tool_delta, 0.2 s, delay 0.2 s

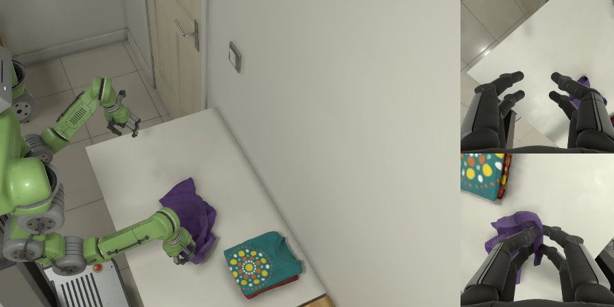R -79 1542 756, 22 97 11, -68 23 -70, 0, tips 18 0 146, 18 10 147, -18 8 148, -18 -7 148. L -319 1477 1229, 23 97 11, 94 -20 -27, 44, tips 18 30 146, 18 -30 147, -18 -30 147, -18 30 147. Base. Camera 1658, 4 79 61, 100 -5 0

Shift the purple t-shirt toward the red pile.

R504511531489496500500t500529479i500456468m500457467r500545465 L500500500500500500501t500500501i500500500m500500500r500500500 B500500500
